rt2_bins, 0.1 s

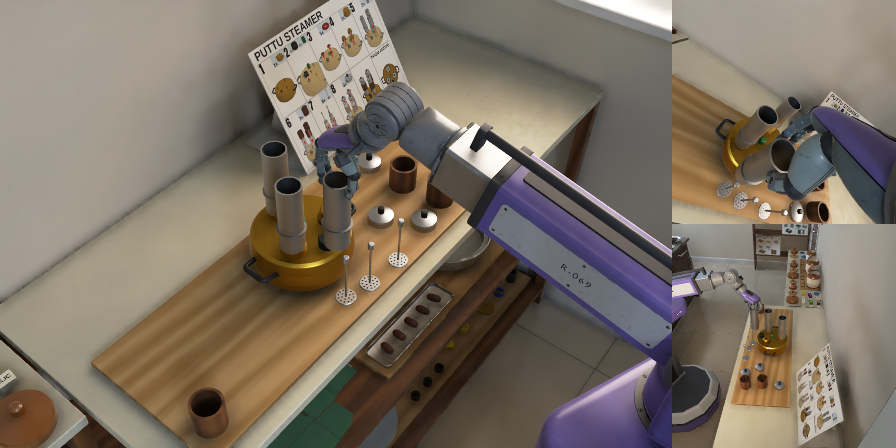R 635 240 292, -1 1 -100, 98 20 -1, 41, tips 15 17 122, 25 73 123, 7 74 123, -7 29 64, -17 31 56. Base. Camera -201 689 1148, 62 -33 -71, -48 -88 -1

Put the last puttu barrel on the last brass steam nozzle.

0 142 122 128 128 128 127 184 128 128 128 128 128 128 128 128 128 128 128 128 128 128 128 128 128 128
